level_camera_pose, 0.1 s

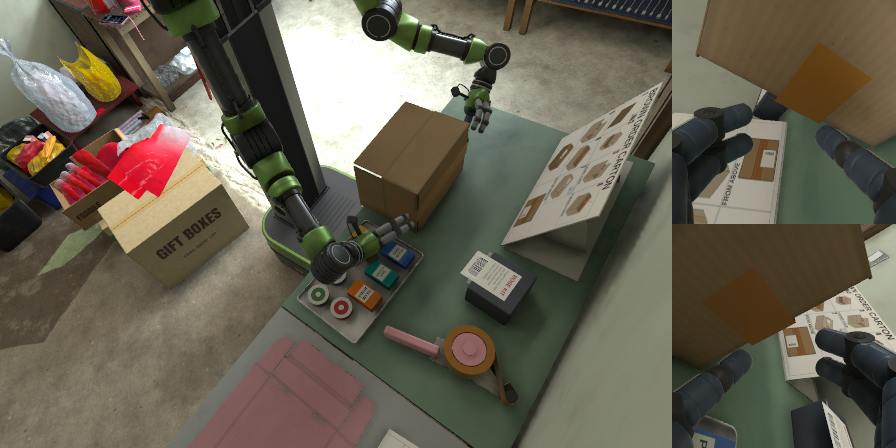R 25 901 555, 85 9 51, 29 -90 -33, 44, tips 0 -32 146, 12 30 146, -12 30 146. L 240 899 837, -27 9 -96, -39 90 20, 44, tips 0 31 146, 12 -30 147, -12 -30 146. Base. Camera 1007, -14 84 53, 99 16 0
R506725389585509551529410467044t500500500i500500500m500500500 L560725459473509404461590520044t500500500i500500500m500500500 B500500500

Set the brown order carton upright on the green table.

R505722391580499559511402483045i500500501m500501500 L557721460465499406481598506044
